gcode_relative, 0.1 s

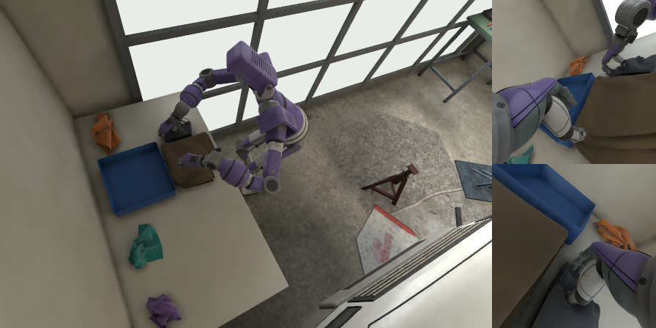R 613 -23 17, -3 -1 -100, 96 27 -3, 48, tips 15 15 124, 21 78 125, 4 79 125, -13 77 122. L 526 265 164, 15 -8 -99, -85 50 -17, 51, tips 15 -14 124, 21 -80 126, 4 -80 126, -12 -81 122. Base. Camera 562 938 1469, -22 -43 -87, -97 21 15

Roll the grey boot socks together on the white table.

T1 G91 G1 X0.0 Y0.0 Z0.0 A0.0 B0.0 C0.0 S16.5
T1 M100 (thumb) 0.6 5.7 -1.1
T1 M100 (index) 0.0 -3.4 -0.6
T1 M100 (middle) 0.0 -2.7 -0.2
T2 G91 G1 X0.0 Y0.0 Z0.0 A0.0 B0.0 C0.0 S51.7
